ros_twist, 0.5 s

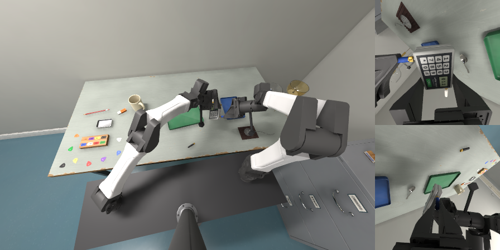R 355 -290 154, 46 63 -62, -34 77 53, 9. L 439 -256 133, 29 -77 -57, 47 63 -62, 65. Camera 19 -12 729, 49 -9 -87, -18 -98 0

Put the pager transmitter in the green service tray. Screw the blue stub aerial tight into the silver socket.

right_twist: {linear: {x: 0.001, y: 0.002, z: 0.002}, angular: {x: 0.32, y: 0.41, z: -0.41}}
right_gripper: {position: 0.005}
left_twist: {linear: {x: 0.000, y: 0.000, z: 0.000}, angular: {x: 0.00, y: 0.00, z: 0.00}}
left_gripper: {position: 0.055}
